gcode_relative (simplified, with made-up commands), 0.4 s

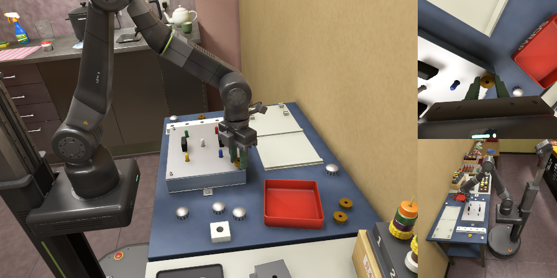R 520 -74 79, 0 0 -100, 54 -84 0, 32. Base. Camera 438 -750 608, 0 84 -54, 99 -7 -10

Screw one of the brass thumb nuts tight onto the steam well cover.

G91 G1 X-0.5 Y-0.1 Z-0.2 A-0.1 B0.0 C-19.0 S47.0
